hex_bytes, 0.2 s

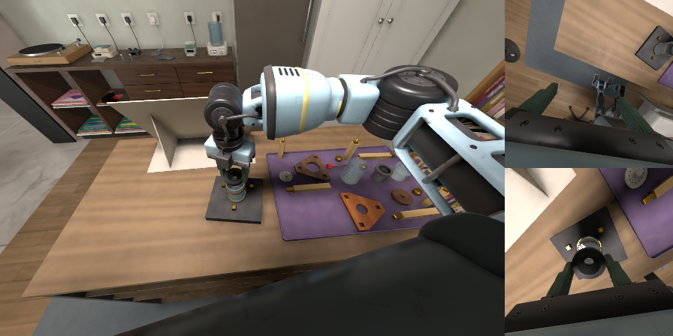R -52 378 295, 0 100 0, 94 0 -33, 57. L -343 123 46, 0 100 0, 97 0 26, 110. Base. Camera 506, 0 76 65, 100 0 0

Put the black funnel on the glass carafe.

8037FC83C7F97FE7F292B800800800800800800000800800800
